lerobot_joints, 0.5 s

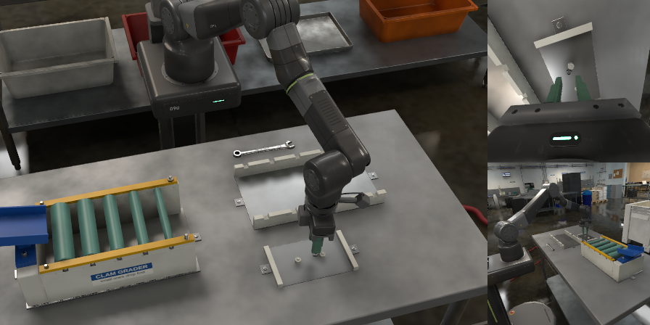R joints -17 68 46 0 67 118, 740 138 50, -1 0 -100, 98 -20 -1, 26. Torso joints 526. Base. Camera 1532 -278 1167, -68 21 -70, 28 96 2
{"j1.pos": -16.8, "j2.pos": 67.9, "j3.pos": 45.7, "j4.pos": 0.3, "j5.pos": 66.6, "j6.pos": 118.3, "grip.pos": 24, "t1.pos": 526.1, "forward.pos": 0.0, "left.pos": 0.0, "turn_left.pos": 0.0}

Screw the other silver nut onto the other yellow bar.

{"j1.pos": -16.8, "j2.pos": 69.4, "j3.pos": 46.0, "j4.pos": 0.0, "j5.pos": 64.4, "j6.pos": 118.5, "grip.pos": 24, "t1.pos": 526.0, "forward.pos": 0.1, "left.pos": -0.2, "turn_left.pos": 0.0}
